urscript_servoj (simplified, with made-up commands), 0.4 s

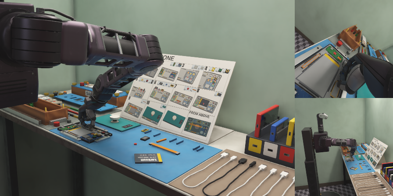R joints 85 5 -118 84 98 -25 -17, 427 156 2, 0 0 -100, 1 100 0, 4, tips 15 26 91, 15 49 92, 6 37 56, -8 35 50, -18 34 45. Torso joints 641. Base. Camera -247 -711 387, 74 63 -24, 65 -76 3
servoj([1.4752, 0.0861, -2.0550, 1.4741, 1.7124, -0.4384, -0.2903])
rq_move(243)
set_thumb([0.015, 0.026, 0.091])
set_index([0.015, 0.049, 0.092])
set_middle([0.006, 0.037, 0.056])
set_ring([-0.008, 0.035, 0.050])
set_little([-0.018, 0.034, 0.045])
set_torso([0.641])
set_base([0.000, 0.000, 0.0000])

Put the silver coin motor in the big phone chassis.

servoj([1.4801, 0.0861, -2.0528, 1.4777, 1.7123, -0.4404, -0.2859])
rq_move(236)
set_thumb([0.014, 0.026, 0.090])
set_index([0.014, 0.053, 0.092])
set_middle([0.006, 0.037, 0.059])
set_ring([-0.008, 0.035, 0.052])
set_little([-0.018, 0.034, 0.046])
set_base([0.000, 0.000, 0.0006])
